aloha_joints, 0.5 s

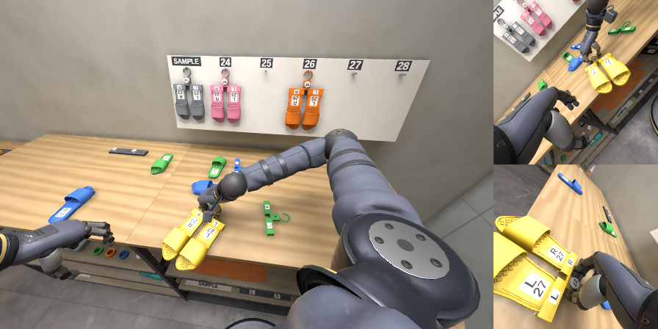R joints 81 57 -103 125 40 -56 60, 475 -167 15, 2 -4 -100, 92 40 0, 22, tips 15 27 124, 24 64 125, 6 64 125, -10 40 64, -21 39 57. L joints 81 58 -78 120 88 -59 1, 465 138 133, 0 0 -100, -50 87 0, 61, tips 15 -9 124, 24 -84 125, 6 -85 125, -10 -40 66, -22 -39 60. Torso joints 672. Base. Head -38 40. Camera 117 -52 543, 61 -47 -64, -61 -79 0
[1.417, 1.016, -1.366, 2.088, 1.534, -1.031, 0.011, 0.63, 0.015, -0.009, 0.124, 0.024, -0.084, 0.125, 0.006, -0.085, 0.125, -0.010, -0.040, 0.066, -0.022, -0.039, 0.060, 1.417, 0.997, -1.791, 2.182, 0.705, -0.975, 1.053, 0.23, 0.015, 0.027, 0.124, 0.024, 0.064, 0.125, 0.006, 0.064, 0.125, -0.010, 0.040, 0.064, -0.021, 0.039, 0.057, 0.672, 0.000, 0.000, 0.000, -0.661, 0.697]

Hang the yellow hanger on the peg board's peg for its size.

[1.418, 1.016, -1.364, 2.089, 1.534, -1.033, 0.013, 0.63, 0.014, -0.010, 0.124, 0.024, -0.084, 0.125, 0.006, -0.084, 0.125, -0.010, -0.040, 0.066, -0.021, -0.040, 0.059, 1.587, 1.054, -1.743, 2.260, 0.911, -1.064, 0.957, 0.08, 0.019, 0.062, 0.110, 0.021, 0.047, 0.119, 0.005, 0.047, 0.118, -0.010, 0.040, 0.059, -0.021, 0.040, 0.054, 0.671, 0.000, 0.000, 0.000, -0.660, 0.697]
